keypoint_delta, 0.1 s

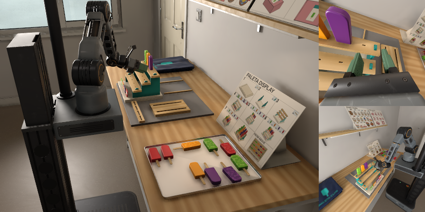R -98 576 1619, 90 41 17, 36 -44 -82, 48. Base. Camera 775, -1 45 89, 100 1 0

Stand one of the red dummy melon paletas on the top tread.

R513503465491528473498505493 B500500500
